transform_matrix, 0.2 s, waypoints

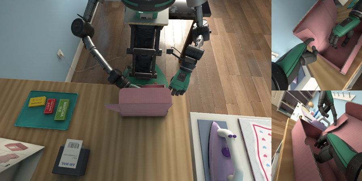R 537 35 826, 20 40 -90, 40 80 44, 28, tips 15 26 124, 21 68 125, 4 69 125, -13 70 122, -28 71 110. L 522 161 916, 15 -7 -99, -90 39 -17, 0, tips 32 -83 88, 37 -138 101, 5 -40 64, -10 -37 59, -21 -38 54. Base. Camera 861 28 1551, -47 -6 -88, -10 99 -2
right matrix: -0.896 0.395 0.200 0.537 0.443 0.805 0.395 0.035 -0.005 0.443 -0.896 0.826; gripper: 0.028; thumb: 0.015 0.026 0.124; index: 0.021 0.068 0.125; middle: 0.004 0.069 0.125; ring: -0.013 0.070 0.122; little: -0.028 0.071 0.110
left matrix: -0.399 -0.905 0.151 0.522 -0.917 0.393 -0.070 0.161 0.004 -0.166 -0.986 0.916; gripper: 0.000; thumb: 0.032 -0.083 0.088; index: 0.037 -0.138 0.101; middle: 0.005 -0.040 0.064; ring: -0.010 -0.037 0.059; little: -0.021 -0.038 0.054
base: 0.000 0.000 0.000

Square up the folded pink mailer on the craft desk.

right matrix: -0.896 0.397 0.196 0.536 0.443 0.806 0.393 0.034 -0.002 0.439 -0.898 0.817; gripper: 0.043; thumb: 0.015 0.010 0.125; little: -0.027 0.071 0.110
left matrix: -0.450 -0.881 0.146 0.545 -0.893 0.443 -0.079 0.158 0.005 -0.166 -0.986 0.909; index: 0.024 -0.135 0.105; middle: 0.006 -0.040 0.064; ring: -0.011 -0.036 0.059
